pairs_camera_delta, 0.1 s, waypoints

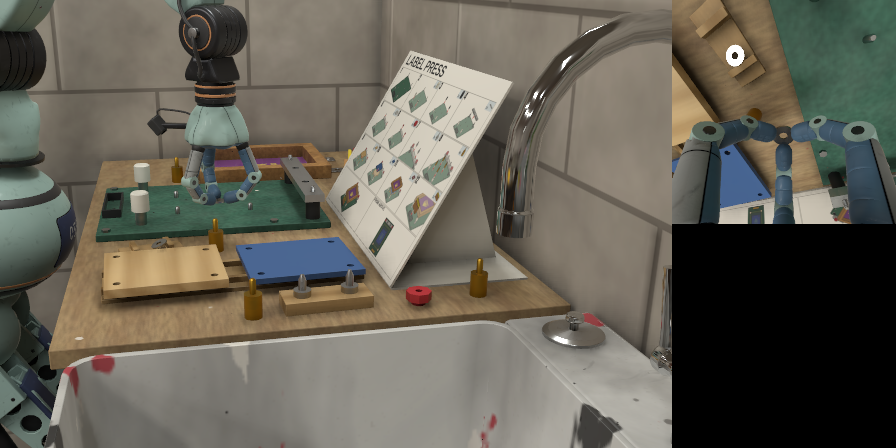R -177 -33 1185, -1 95 30, 59 -23 78, 17, tips 0 -17 132, 15 8 132, -14 8 132. Base. Camera 391, 1 -95 -30

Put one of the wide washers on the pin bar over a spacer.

position x=+79 y=-28 z=+40 rotation rx=+0.8 ry=-0.2 rz=-0.5 grip=-15 thumb thumb_x=+0 thumb_y=+2 thumb_z=-2 index index_x=-5 index_y=-3 index_z=-3 middle middle_x=+5 middle_y=-3 middle_z=-2
